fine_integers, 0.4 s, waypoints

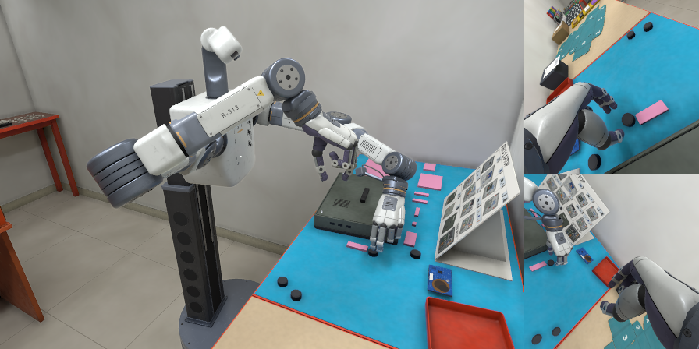R 460 -340 337, 0 0 -100, 98 18 0, 15, tips 15 25 125, 15 68 125, 6 43 74, -10 41 66, -22 39 60. L 574 -141 47, -1 0 -100, 19 98 0, 38, tips 15 -20 124, 24 -74 125, 6 -73 125, -10 -40 66, -21 -39 60. Base. Camera 520 -978 628, -30 86 -41, 95 30 -5
46006,-33981,33665,-20139,-24111,-5,1528,1462,2528,12465,1542,6802,12534,632,4311,7432,-981,4052,6636,-2156,3900,6003,57356,-14051,4699,-2973,-31226,60,3813,1507,-2032,12447,2358,-7361,12525,632,-7328,12507,-981,-4007,6618,-2114,-3890,5959,0,0,0

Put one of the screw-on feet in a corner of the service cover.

46016,-33963,33665,-20141,-24111,-4,1520,1469,2581,12480,1497,6768,12547,627,4322,7454,-982,4055,6649,-2139,3898,5953,56157,-13923,1532,-2972,-31247,-58,3822,1519,-2008,12449,2356,-7378,12527,629,-7389,12519,-988,-4014,6543,-2060,-3895,5925,3,1,3
